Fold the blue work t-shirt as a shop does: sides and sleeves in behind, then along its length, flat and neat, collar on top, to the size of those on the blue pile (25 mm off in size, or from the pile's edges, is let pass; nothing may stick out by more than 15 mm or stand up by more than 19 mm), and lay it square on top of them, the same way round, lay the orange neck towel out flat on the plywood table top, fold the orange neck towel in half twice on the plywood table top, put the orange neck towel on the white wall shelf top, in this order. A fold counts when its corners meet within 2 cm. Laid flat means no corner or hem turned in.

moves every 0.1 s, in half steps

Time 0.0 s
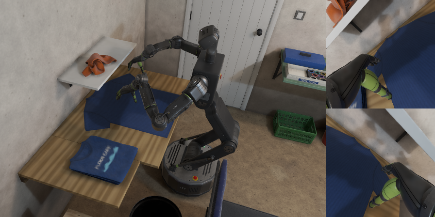C541 R468790690500600500404500530096t515488623i521606624m504606625r487607622l472604602e546750738 L460790602500600500595500470096t515512623i521394624m504394625r487393622l472396602e514773531

R502498500 L502498500
B500500503
B501501509
B501502519
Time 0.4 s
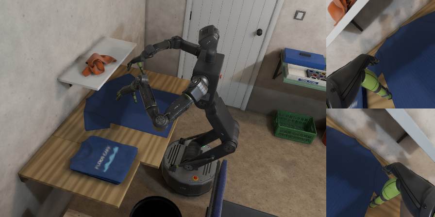C541 R467790688500600500404500528096t515488623i521606624m504606625r487607622l472604602e544750738 L460790599500600500596500471096t515512623i521394624m504394625r487393622l472396602e515773530

R502498500 L502498500 B501503528
B502504537
B503504545
B503505554
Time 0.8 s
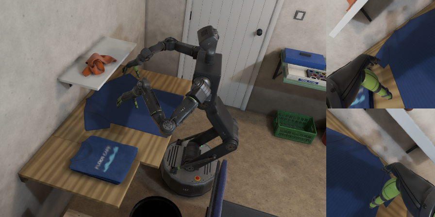C541 R459790670500600500401500516096t515488623i521606624m504606625r487607622l472604602e532750730 L464790582500600500599500483096t515512623i521394624m504394625r487393622l472396602e525773521

B503506561
B503507567
B503507571
B503507575
